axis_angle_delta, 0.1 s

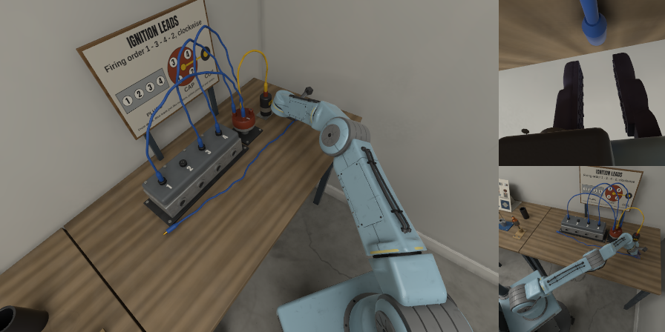R 836 -158 41, 37 -61 -70, 86 52 0, 23. Base. Camera 123 258 711, 60 -13 -79, -29 -95 -6

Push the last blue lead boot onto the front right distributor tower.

position: 0.4 0.2 -1.8; rotation: -0.63 -0.56 0.54 0.1
base: 0.0 0.0 0.0
